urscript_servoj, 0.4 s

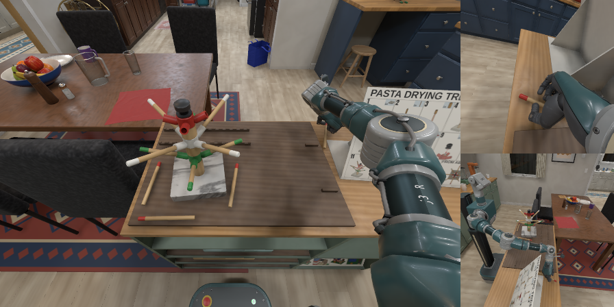R joints 85 30 -106 39 59 -82 136, 711 -424 22, 32 -13 -94, -37 -93 0, 11, tips 18 28 107, 17 66 108, 6 44 74, -10 40 66, -21 39 60. Torso joints 617. Base. Head 0 50. Camera 132 -4 534, 64 0 -77, 0 -100 0
servoj([1.4750, 0.5271, -1.8435, 0.6876, 1.0378, -1.4342, 2.3700])
rq_move(225)
set_thumb([0.018, 0.028, 0.107])
set_index([0.017, 0.066, 0.108])
set_middle([0.006, 0.044, 0.074])
set_ring([-0.010, 0.040, 0.066])
set_little([-0.021, 0.039, 0.060])
set_torso([0.617])
set_base([0.000, 0.000, 0.0000])
set_head([-0.0005, 0.8727])

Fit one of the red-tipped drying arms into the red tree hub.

servoj([1.4363, 0.5055, -1.8354, 0.6371, 1.0321, -1.4029, 2.3694])
rq_move(226)
set_thumb([0.017, 0.028, 0.106])
set_index([0.017, 0.064, 0.107])
set_middle([0.006, 0.043, 0.074])
set_ring([-0.010, 0.040, 0.067])
set_little([-0.021, 0.039, 0.059])
set_base([0.000, 0.000, -0.0001])
set_head([-0.0033, 0.8722])
